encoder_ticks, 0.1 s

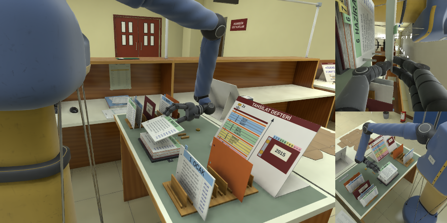R joints 71 60 -140 71 -74 98 -51, 397 -522 938, -26 96 -5, -2 5 100, 0, tips 0 -10 176, 15 10 177, -15 11 179. Torso joints 923. Base. Camera -664 -379 1333, 94 -12 -33, -12 -99 3
2851,2732,450,2855,1211,3157,1468,0,0,-10,176,15,10,177,-15,11,179,923,0,0,2048

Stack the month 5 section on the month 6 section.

2842,2701,402,2836,1319,3217,1529,0,0,11,165,15,-8,168,-15,-10,169,923,0,0,2048
